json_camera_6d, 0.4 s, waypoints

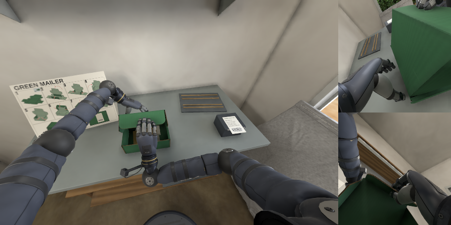R -114 39 519, -15 -78 61, 1 -61 -79, 0, tips 15 40 124, 22 52 126, 3 52 125, -13 52 121, -28 50 109. L -181 38 696, 4 84 54, -98 15 -16, 81, tips 15 1 125, 21 -94 125, 4 -95 125, -12 -95 121, -28 -96 107. Base. Camera 1426, 0 -71 -70
{"right": {"position": [-0.114, 0.039, 0.519], "rotation": [-0.988, 0.114, -0.102, 0.010, -0.614, -0.789], "gripper": 0.000, "thumb": [0.015, 0.040, 0.124], "index": [0.022, 0.052, 0.126], "middle": [0.003, 0.052, 0.125], "ring": [-0.013, 0.052, 0.121], "little": [-0.028, 0.050, 0.109]}, "left": {"position": [-0.181, 0.038, 0.696], "rotation": [0.212, 0.524, -0.825, -0.977, 0.147, -0.157], "gripper": 0.081, "thumb": [0.015, 0.001, 0.125], "index": [0.021, -0.094, 0.125], "middle": [0.004, -0.095, 0.125], "ring": [-0.012, -0.095, 0.121], "little": [-0.028, -0.096, 0.107]}, "base": [0.000, 0.000, 0.000]}

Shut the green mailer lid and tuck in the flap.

{"right": {"position": [-0.113, 0.043, 0.522], "rotation": [-0.988, 0.108, -0.107, 0.020, -0.607, -0.794], "gripper": 0.000, "thumb": [0.019, 0.071, 0.108], "index": [0.019, 0.034, 0.117], "middle": [0.005, 0.043, 0.120], "ring": [-0.012, 0.049, 0.120], "little": [-0.026, 0.047, 0.108]}, "left": {"position": [-0.180, 0.038, 0.696], "rotation": [0.211, 0.524, -0.825, -0.977, 0.146, -0.157], "gripper": 0.080, "thumb": [0.015, 0.001, 0.125], "index": [0.021, -0.095, 0.125], "middle": [0.004, -0.095, 0.125], "ring": [-0.012, -0.095, 0.121], "little": [-0.027, -0.097, 0.106]}, "base": [0.000, 0.000, 0.000]}
